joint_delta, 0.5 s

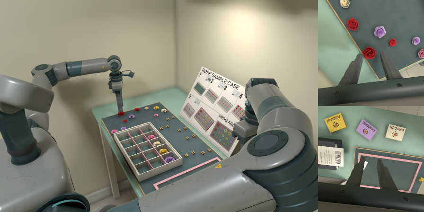R joints 131 35 -126 92 -58 81 -39, 627 -254 173, 1 0 -100, -99 13 -1, 34. L joints 118 71 -114 96 -81 92 -6, 551 529 67, 0 -1 -100, -49 -87 1, 49. Torso joints 528. Base. Camera 76 -581 727, 48 73 -49, 82 -57 -5

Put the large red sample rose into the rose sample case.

L488505497497488490481500 B500500500
